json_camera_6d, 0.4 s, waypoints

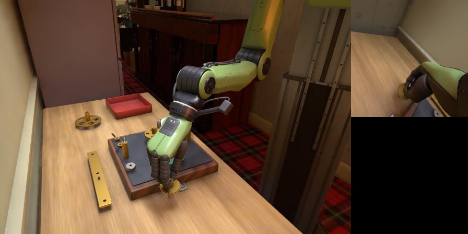R -13 137 524, -2 90 43, -63 32 -71, 3, tips 15 38 124, 24 61 125, 6 51 124, -10 43 56. Base. Camera 430, 1 -90 -44
{"arm": {"position": [-0.013, 0.137, 0.524], "rotation": [0.779, 0.286, -0.558, -0.627, 0.321, -0.710], "gripper": 0.003, "thumb": [0.015, 0.038, 0.124], "index": [0.024, 0.061, 0.125], "middle": [0.006, 0.051, 0.124], "ring": [-0.010, 0.043, 0.056]}, "base": [0.000, 0.000, 0.000]}

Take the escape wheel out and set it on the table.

{"arm": {"position": [-0.012, 0.155, 0.533], "rotation": [0.775, 0.287, -0.563, -0.631, 0.318, -0.707], "gripper": 0.000, "thumb": [0.017, 0.056, 0.117], "index": [0.021, 0.044, 0.119], "middle": [0.006, 0.048, 0.123], "ring": [-0.010, 0.042, 0.056]}, "base": [0.000, 0.000, 0.000]}
